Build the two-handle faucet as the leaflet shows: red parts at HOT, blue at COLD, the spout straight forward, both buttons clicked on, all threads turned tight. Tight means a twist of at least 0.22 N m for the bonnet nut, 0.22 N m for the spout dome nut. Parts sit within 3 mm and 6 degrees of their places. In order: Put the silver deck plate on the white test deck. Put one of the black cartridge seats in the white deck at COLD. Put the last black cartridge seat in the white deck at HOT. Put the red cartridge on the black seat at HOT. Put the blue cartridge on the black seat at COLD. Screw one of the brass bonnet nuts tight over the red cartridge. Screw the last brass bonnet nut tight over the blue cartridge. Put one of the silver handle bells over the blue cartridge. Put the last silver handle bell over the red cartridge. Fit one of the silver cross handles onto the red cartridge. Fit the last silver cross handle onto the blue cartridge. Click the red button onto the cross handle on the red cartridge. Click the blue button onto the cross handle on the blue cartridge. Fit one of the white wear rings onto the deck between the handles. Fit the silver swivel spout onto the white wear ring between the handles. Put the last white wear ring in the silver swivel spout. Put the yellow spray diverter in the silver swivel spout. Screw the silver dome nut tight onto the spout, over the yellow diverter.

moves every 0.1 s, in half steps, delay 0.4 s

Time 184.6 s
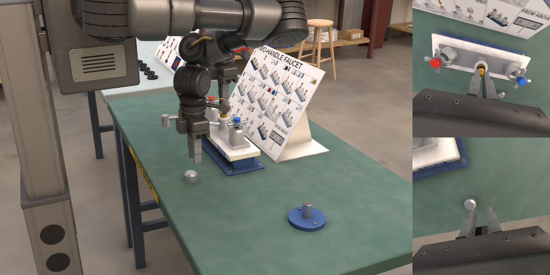C526 R486647519500600500536500407024e539552501 L508629575500600500535500406007e493533627

L500504500
L500504500
L500508500
L500512500
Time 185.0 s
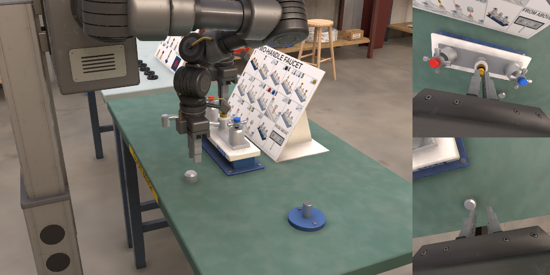C526 R486647519500600500536500407024e539552501 L508630575500600500535500406007e493534627

L500518500
L500524500
L500520500
L500510500
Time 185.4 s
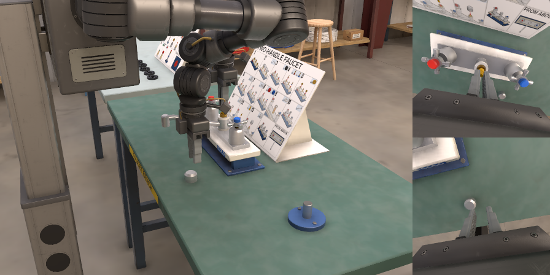C526 R486647519500600500536500407024e539552501 L508631575500600500535500406007e493535627

L500504500
hold
hold
hold
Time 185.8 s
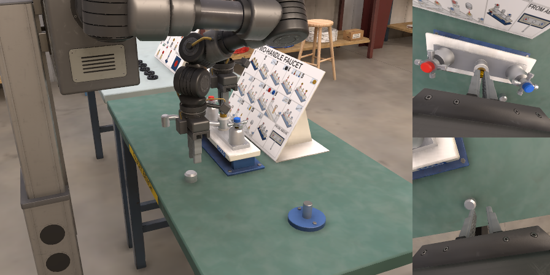C526 R486647519500600500536500407024e539552501 L508635575500600500535500406007e494538627

L500500500500500500510
L500500500500500500508
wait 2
R497504506500484500532 L499488501
R494512514500454500500 L499466501
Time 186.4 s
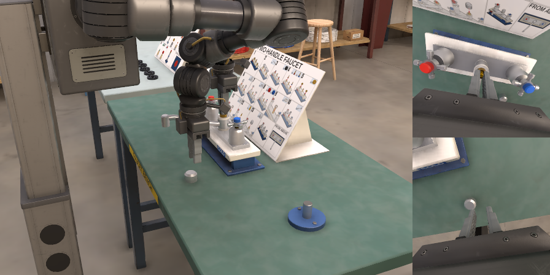C526 R486647519500600500536500407024e539552501 L508636575500600500535500406007e494539627

R490518522500428500500 L496448514
R489520526501416499500 L491438538
R487522525501412499500 L485446564
R487524525500410500500e486518523 L482468587
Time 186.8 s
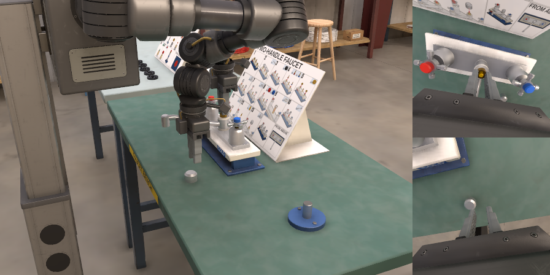C526 R486647520500600500540500408026e538552502 L508635575500600500535500406015e494538627

R491526519500426500500 L480492600e446484584
R495526513500452500500 L479508602e444498581
R498520504500476500500 L480518600e443508574
R501510499 L481526598e440514571
